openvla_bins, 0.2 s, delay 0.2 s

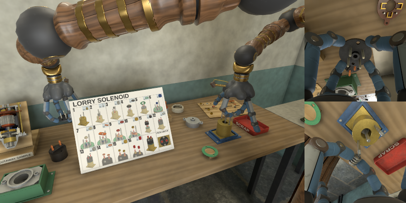R 385 68 825, 3 90 43, 94 -17 29, 14, tips 0 -17 163, 132 0 168, 0 17 163, -132 0 169. L -432 71 864, 3 90 43, 65 -35 68, 65, tips 0 42 178, 41 0 178, 0 -43 179, -43 0 179. Base. Camera 569, -3 -90 -43

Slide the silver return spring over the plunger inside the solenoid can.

128 127 129 128 128 128 0 128 128 128 128 128 128 128 128 128 128 128 128 128 128 128 128 128 128 65 128 128 128 128 128 128 128 128 128 128 128 128 128 128 128
